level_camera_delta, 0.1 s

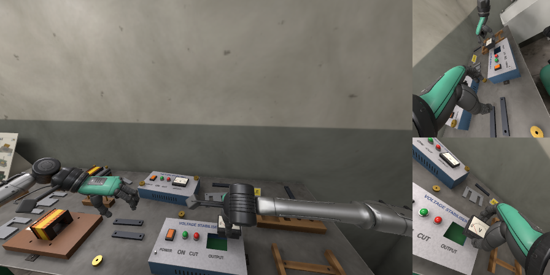R 65 413 301, 1 100 0, 12 0 99, 50, tips 15 13 124, 23 78 125, 7 78 125, -10 42 56, -22 42 51. L -279 382 327, 23 97 7, -95 24 -21, 66, tips 15 -6 125, 24 -87 125, 6 -87 125, -10 -40 66, -21 -39 59. Base. Camera 542, 0 38 93, 100 1 0

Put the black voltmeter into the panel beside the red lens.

R470506484500500500486t501521497i499490499m500489497r500500500l500500500 L500500500500500500501t500500500i500500500m500500500r500500500l500500500 B500500500
